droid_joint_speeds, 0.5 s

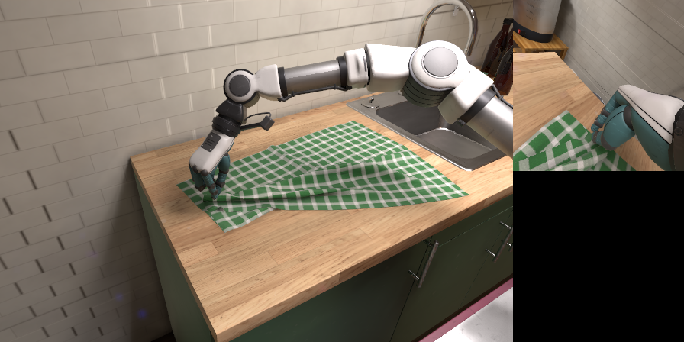R joints -13 62 55 59 -15 57 -62, 805 430 58, 0 0 -100, -31 95 1, 0, tips 13 36 123, 19 49 125, 7 44 69, -10 41 62. Camera 214 649 555, 72 -40 -57, -49 -87 0

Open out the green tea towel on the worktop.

[0.02, -0.25, -0.24, 0.39, 0.03, -0.57, 0.62, 0.85, 0.002, -0.009, 0.000, -0.005, 0.015, -0.001, -0.002, 0.000, 0.004, 0.000, 0.000, 0.004]
